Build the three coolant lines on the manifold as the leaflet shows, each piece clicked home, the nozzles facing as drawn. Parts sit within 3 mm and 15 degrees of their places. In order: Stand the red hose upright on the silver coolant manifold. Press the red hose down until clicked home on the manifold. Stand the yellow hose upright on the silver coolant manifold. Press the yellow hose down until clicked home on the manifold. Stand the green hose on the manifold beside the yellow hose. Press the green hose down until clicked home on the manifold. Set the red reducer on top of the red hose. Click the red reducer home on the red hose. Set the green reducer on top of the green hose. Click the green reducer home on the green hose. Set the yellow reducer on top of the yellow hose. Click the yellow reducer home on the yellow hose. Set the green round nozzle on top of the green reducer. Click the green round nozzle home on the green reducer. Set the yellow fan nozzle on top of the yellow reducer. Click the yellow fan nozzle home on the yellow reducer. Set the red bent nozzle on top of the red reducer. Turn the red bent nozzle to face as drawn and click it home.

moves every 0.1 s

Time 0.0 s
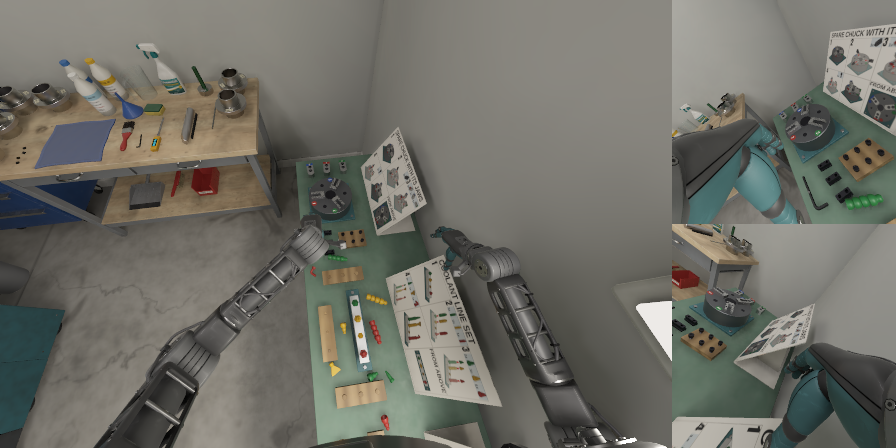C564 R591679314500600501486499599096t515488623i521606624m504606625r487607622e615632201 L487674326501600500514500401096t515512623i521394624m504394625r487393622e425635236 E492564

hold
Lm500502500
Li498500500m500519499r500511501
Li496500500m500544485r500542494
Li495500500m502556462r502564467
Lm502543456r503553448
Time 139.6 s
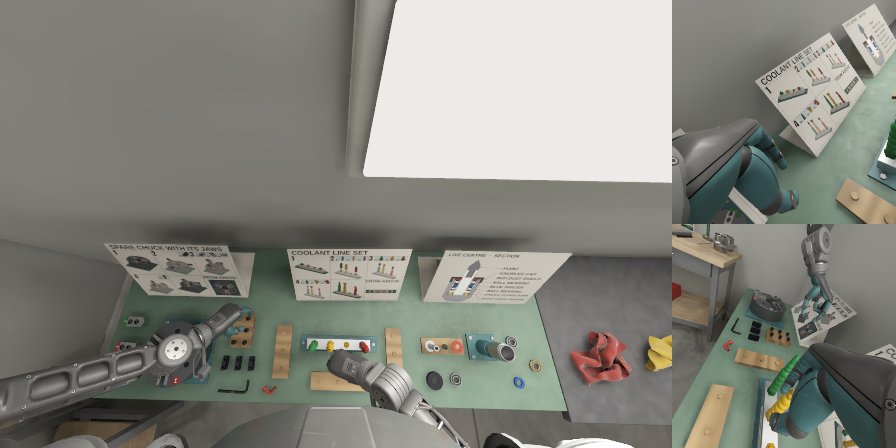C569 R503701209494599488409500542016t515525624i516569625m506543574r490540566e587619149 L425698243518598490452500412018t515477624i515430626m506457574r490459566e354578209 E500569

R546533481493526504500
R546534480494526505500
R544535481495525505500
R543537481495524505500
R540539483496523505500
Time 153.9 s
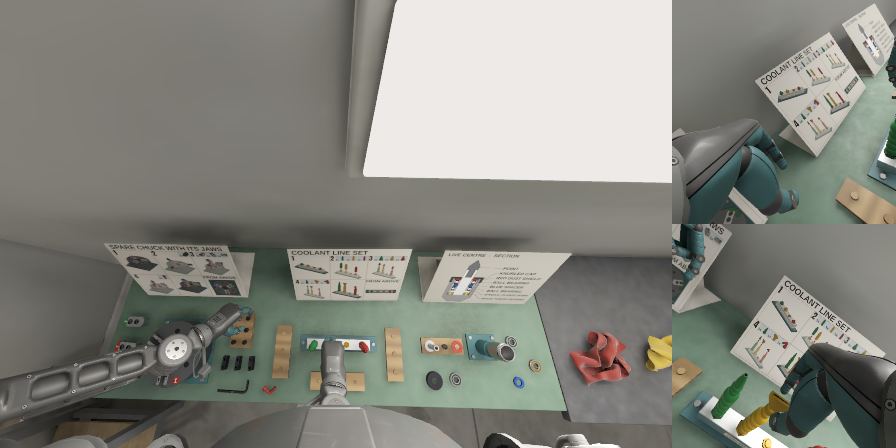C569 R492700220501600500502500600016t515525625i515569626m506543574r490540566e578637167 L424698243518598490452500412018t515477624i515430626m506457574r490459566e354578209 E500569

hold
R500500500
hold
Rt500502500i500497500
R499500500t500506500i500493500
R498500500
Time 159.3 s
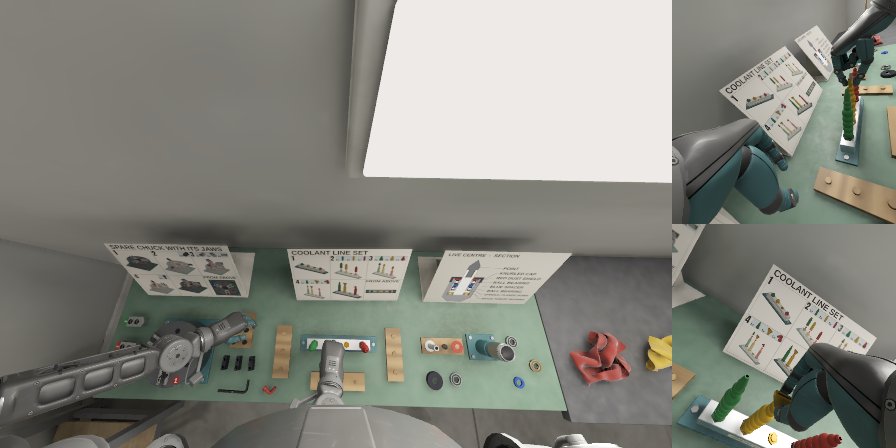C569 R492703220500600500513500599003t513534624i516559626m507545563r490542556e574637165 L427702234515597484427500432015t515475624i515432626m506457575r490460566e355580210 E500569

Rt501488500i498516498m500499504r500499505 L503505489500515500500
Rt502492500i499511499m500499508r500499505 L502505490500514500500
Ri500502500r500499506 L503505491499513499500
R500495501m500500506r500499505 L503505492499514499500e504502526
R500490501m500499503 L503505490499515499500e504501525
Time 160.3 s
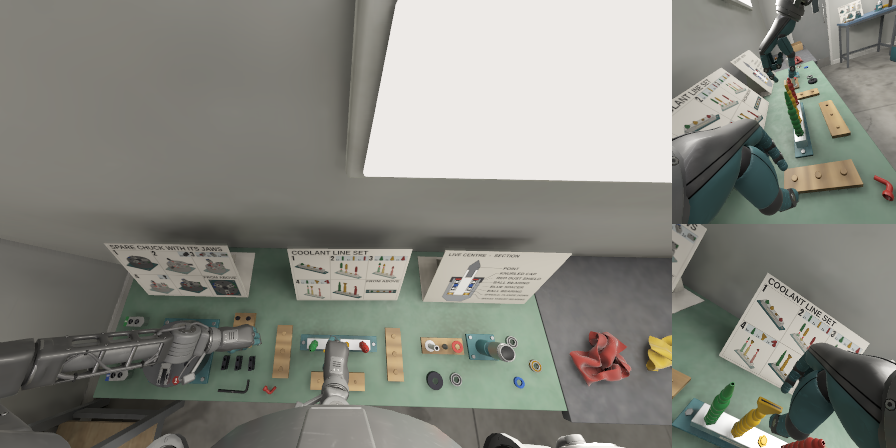C569 R495695221499600500511500599018t515524624i515570625m507543574r490540566e577635164 L429707224506597477403500475015t515475624i515432626m506457575r490460566e358583226 E500569

R525491508501495502500 L504506490499517500500e506507515
R536494510500493503500 L504507486499521500500e508509519
R548499514500490504500 L505508484499526500500e511511524
R555501516500488504500 L506509482499528500500e513513526
R555502516500487504500 L505509482498529500500e515514527
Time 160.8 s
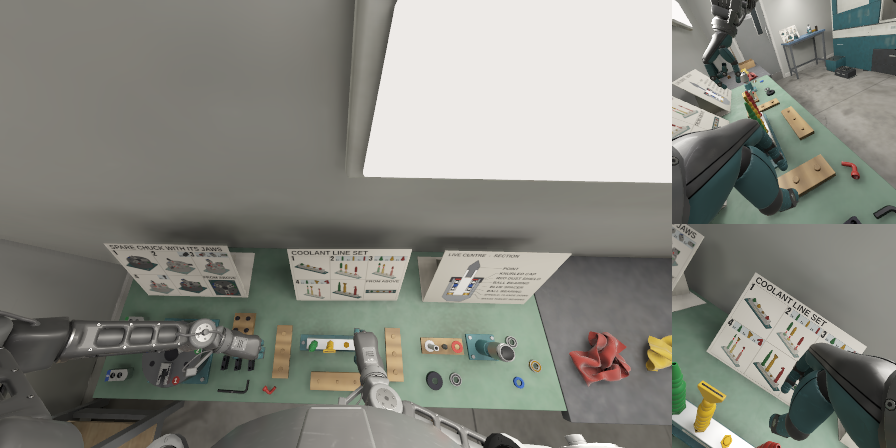C569 R516693227493600500495500600018t515524624i515570625m507543574r490540566e602627171 L430711216496597475401500515015t515475624i515432626m506457575r490460566e362588235 E500569

R554503516500486504500 L504509482498529500500e517515527
R554504516500486504500 L504508483499529501500e520515528
R554505516499487505500 L505508483499528501500e520517524
R554506516499487505500 L505508483499528501500e520519519
R555506516499487504500 L505509482499528500500e519522513
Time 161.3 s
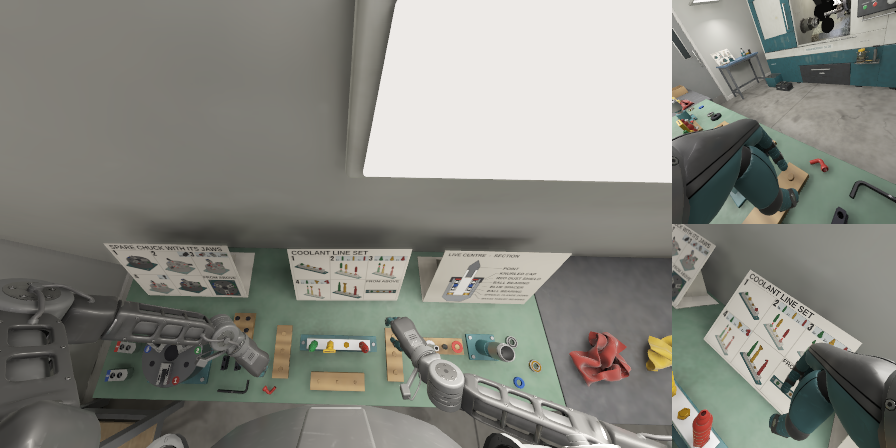C569 R543695235486599497472499596018t515524624i515570625m507543574r490540566e630604189 L432715207483596478420500560015t515475624i515432626m506457575r490460566e371596247 E500569

R555506515498487504500 L504509482499529501500e518524508
R554507515498488504500 L505509482499529501500e518526504
R551507515498489503500 L505508482499528501500e518527501
R542506512499492502500 L505508481499528501500e519528499
R531504508499494502500 L504509481499528501500e519529496
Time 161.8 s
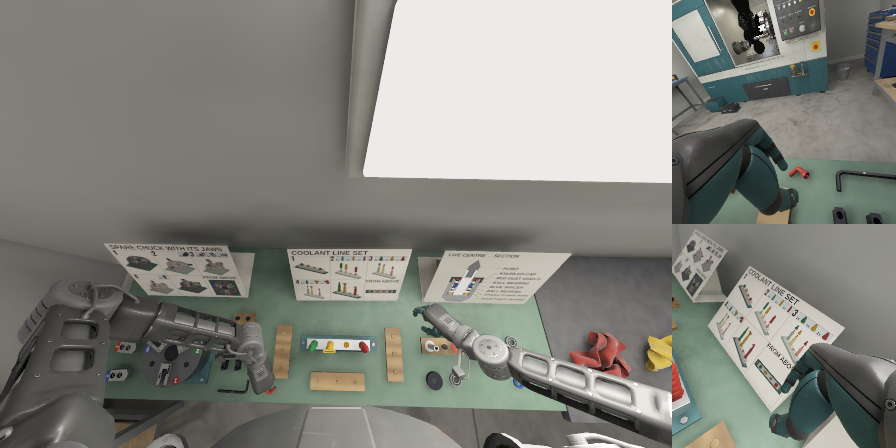C569 R567698242482598491455500589018t515524624i515570625m507543574r490540566e639582202 L434720199473596488458500591015t515475624i515432626m506457575r490460566e380609249 E500569

R517502504 L504509481500528501500e521530493
R506501501 L504509480500528501500e521531490
L504509480500528501500e522531487
L505509479500528502500e523531483
L504510479500529502500e524530480
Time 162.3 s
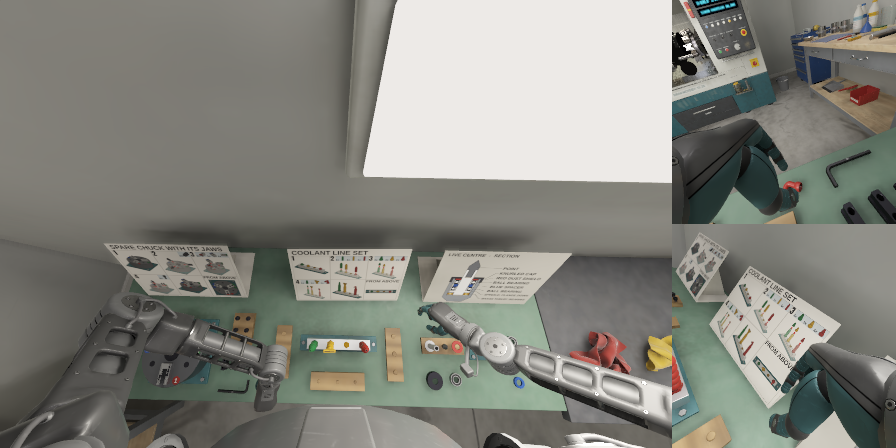C569 R570699242482598490453500588018t515524624i515570625m507543574r490540566e639580203 L436724189469595502506500600015t515475624i515432626m506457575r490460566e391624243 E500569

L505510478500529501500e524530477
L504511478500528501500e527527479
L504511477500528501500e532525484
L504513477501528501500
L504514478501526501500
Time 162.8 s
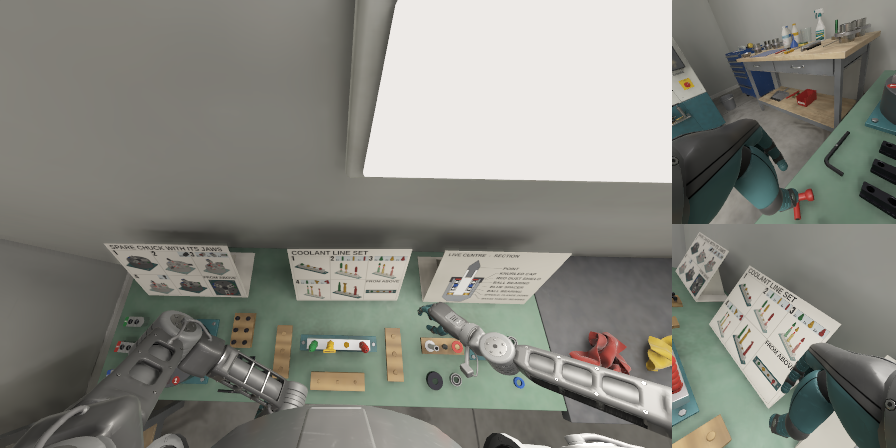C569 R570699242482598490453500588018t515524624i515570625m507543574r490540566e639580203 L438730180471594516548500587015t515475624i515432626m506457575r490460566e406637234 E500569

L503513482501521501500
L502511488500515501500
L501507494500508500500
hold
hold
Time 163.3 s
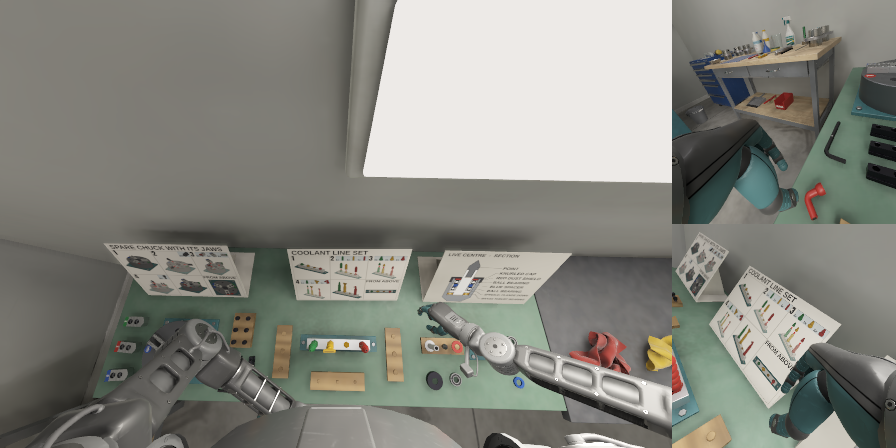C569 R570699242482598490453500588018t515524624i515570625m507543574r490540566e639580203 L439734174475594523567500574015t515475624i515432626m506457575r490460566e416642229 E500569

hold
L495506508e494499499
L490513514e488498496
L488518517e490498496
L490518513
